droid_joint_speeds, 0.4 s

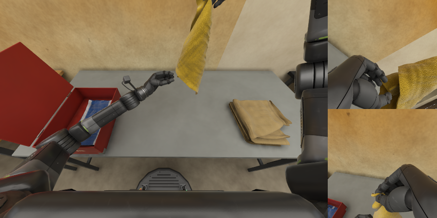R joints 95 33 -38 82 81 -88 61, 539 -124 546, 0 71 -71, 100 0 0, 0, tips 16 44 124, 22 55 127, 2 53 125, -13 47 122, -28 49 109. L joints 43 33 -57 101 3 -1 145, 515 -34 271, 0 -98 17, -100 0 0, 21, tips 15 -29 124, 21 -64 125, 4 -65 125, -13 -65 122, -27 -67 109. Torso joints 316. Base. Head 0 52. Camera 80 0 599, 60 0 -80, 0 -100 0

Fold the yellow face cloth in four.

[0.00, 0.00, 0.00, 0.00, 0.00, 0.00, 0.00, 1.00, 0.000, 0.000, 0.000, 0.000, 0.000, 0.000, 0.000, 0.000, 0.000, 0.000, 0.000, 0.000, 0.000, 0.000, 0.000, 0.03, -0.12, -0.02, -0.04, -0.01, -0.08, -0.04, 0.88, 0.000, -0.022, -0.005, 0.000, 0.012, -0.004, 0.000, 0.008, -0.003, 0.000, 0.007, 0.000, 0.000, 0.005, 0.000, 0.000, 0.000, 0.000, 0.000, 0.00, 0.00]
